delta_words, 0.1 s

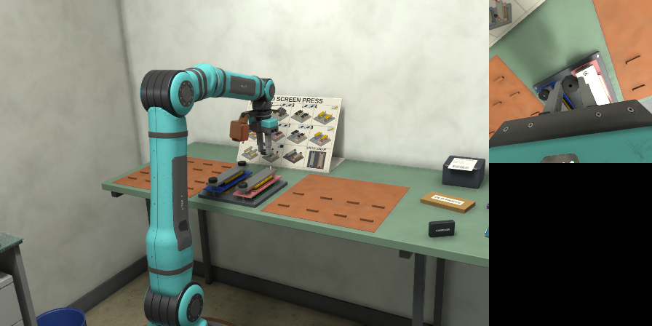R 36 558 1805, 0 100 0, 67 0 -74, 30. Base. Camera 683, -2 32 95, 100 7 0

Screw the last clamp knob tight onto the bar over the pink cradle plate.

R right 17 down 22 near 32 ccw 7 close 5 B500500500
